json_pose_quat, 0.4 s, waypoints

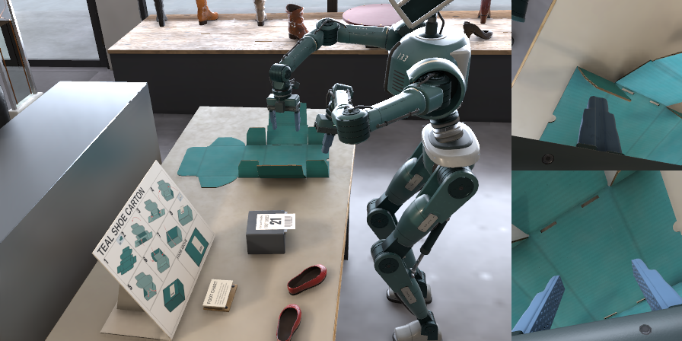R 509 -45 120, -6 2 -100, -95 30 6, 80. L 369 118 114, 25 0 -97, 93 26 25, 0. Base. Camera 394 1808 1060, 11 -85 -52, -99 -9 -7
{"right": {"position": [0.509, -0.045, 0.120], "rotation": [0.018, 0.590, -0.807, -0.025], "gripper": 0.080}, "left": {"position": [0.369, 0.118, 0.114], "rotation": [0.101, 0.604, 0.787, 0.078], "gripper": 0.000}, "base": [0.000, 0.000, 0.000]}

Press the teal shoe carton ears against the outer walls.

{"right": {"position": [0.506, -0.026, 0.083], "rotation": [0.007, 0.701, -0.713, 0.001]}, "left": {"position": [0.334, 0.124, 0.078], "rotation": [0.134, 0.700, 0.688, 0.136]}}
